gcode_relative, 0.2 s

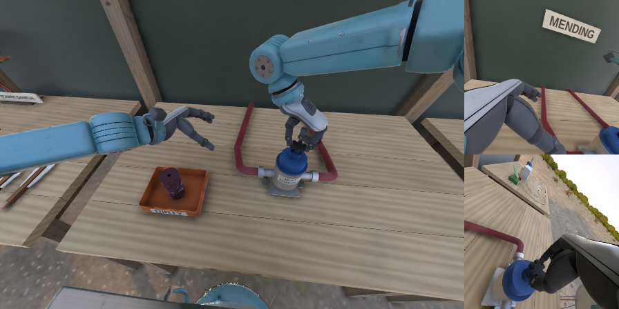R 485 -132 196, 0 0 -100, -39 -92 0, 18, tips 15 24 124, 15 68 125, 7 45 64. L 505 109 203, 17 -80 -57, -98 -20 -1, 96, tips 15 12 123, 21 -106 124, 4 -106 126. Base. Camera 152 9 522, 65 7 -76, 11 -99 0

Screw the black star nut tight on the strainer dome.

T1 G91 G1 X0.0 Y0.0 Z0.0 A0.0 B0.0 C0.0 S2.1
T1 M100 (thumb) 0.2 -1.3 0.0
T1 M100 (index) 0.1 1.6 0.5
T1 M100 (middle) 0.0 -0.8 3.6
